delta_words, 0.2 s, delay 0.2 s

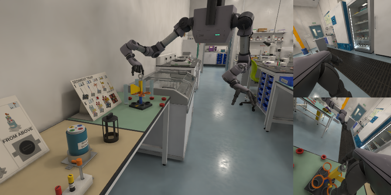R -73 226 1368, 0 100 0, 81 0 -59, 51, tips 15 1 124, 24 89 126, 5 44 74, -11 40 66, -27 38 59. L 611 353 1032, -15 89 -43, -70 21 68, 96, tips 15 12 123, 26 -105 124, 5 -106 125, -16 -106 122, -40 -102 103. Base. Camera 1284, 0 29 96, 100 0 0

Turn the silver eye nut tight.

R left 16 near 22 tipaway 0 open 3t500501500i500506499m500500500r500500500l500500500 L near 1 B500500500
